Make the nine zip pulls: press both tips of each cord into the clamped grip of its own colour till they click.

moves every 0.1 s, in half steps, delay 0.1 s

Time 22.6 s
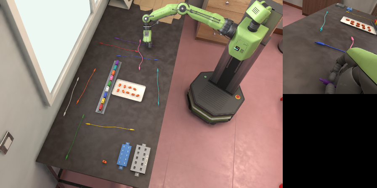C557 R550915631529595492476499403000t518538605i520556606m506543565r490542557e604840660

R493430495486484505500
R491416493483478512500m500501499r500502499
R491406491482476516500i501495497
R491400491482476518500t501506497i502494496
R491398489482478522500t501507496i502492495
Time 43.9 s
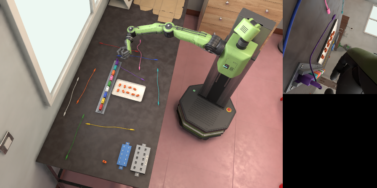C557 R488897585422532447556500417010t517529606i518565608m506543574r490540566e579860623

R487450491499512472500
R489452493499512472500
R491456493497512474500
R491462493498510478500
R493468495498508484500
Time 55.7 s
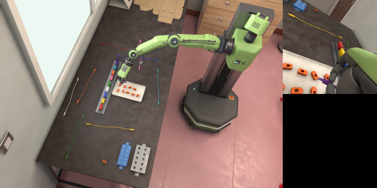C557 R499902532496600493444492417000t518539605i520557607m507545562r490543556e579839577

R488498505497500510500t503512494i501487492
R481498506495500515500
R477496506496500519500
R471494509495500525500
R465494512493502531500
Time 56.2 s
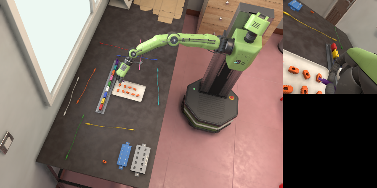C557 R493901533483598490446482418000t519539606i521556607m507545562r490543556e579839580

R463492514493502533500t503512493i500487491
R463490516494502535500
R465490516494504537500
R467490515496506537500
R467488515498508536500
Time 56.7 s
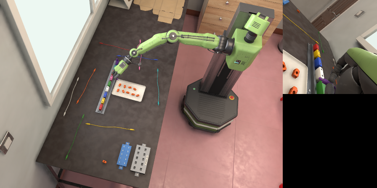C557 R483899537453587486453461421000t520538606i519556607m507545562r490543556e579844590

R469488515498510536500
R471488513500510534500
R473490511501512532500
R473492509505514528500
R473494507506516523500
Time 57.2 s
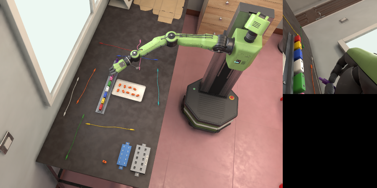C557 R474895541427568492459447425000t520538606i519556607m507545562r490543556e580856596

R473496509508516521500
R475496507512518517500
R477504508513520513500
R479506508517522508500
R483508514520524502500
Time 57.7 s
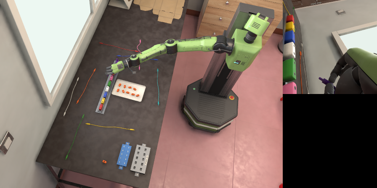C557 R467895544418556511455448427000t520538606i519556607m507545562r490543556e582869589

R490508519524526496500
R499504528525526491500
R508498535525524489500
R512492543525524489500
R519492546525524489500
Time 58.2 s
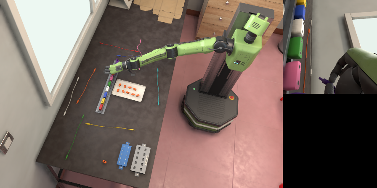C557 R466896552428555542435467431000t520538606i519556607m507545562r490543556e582872582

R525492548525524491500t500514492i502487493
R529490551525526493500
R532488553525526493500
R534490553526526495500
R534490553526524497500
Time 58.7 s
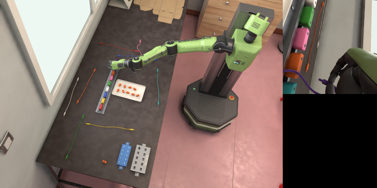C557 R474894567445546570419488443000t518539606i519556608m507545562r490543556e582869587

R533492551524524498500
R533492543520522498500
R528496533516516498500
R516510520510508499500
R507522511504502500500
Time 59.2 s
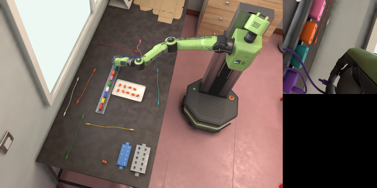C557 R482892578459532586409498457000t518539606i519556608m507545562r490543556e581866592

R502520502
hold
hold
hold
hold
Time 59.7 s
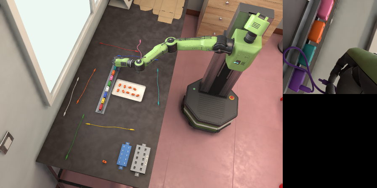C557 R483895579459531586409499458000t518539606i519556608m507545562r490543556e582867592

hold
hold
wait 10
R502508500504494502500
R504518502508490503500t502519487i503482487
R504522502504492504500t503520486i504481486
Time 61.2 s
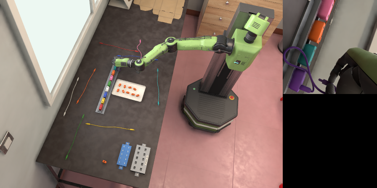C557 R483895579458530586410499456000t518539606i519556608m507545562r490543556e582867593

R502522502500494500500t503521486
R500520500500494498500
R500516500500494500500
R502510500
R502508500500496500500
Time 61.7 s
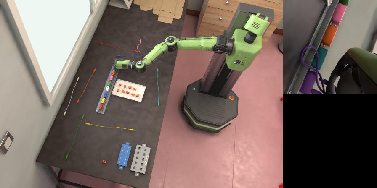C557 R483901579452527584413499451000t518539606i519556608m507545562r490543556e582867596

R502508498
R502506498
R502506498500498498500
hold
hold
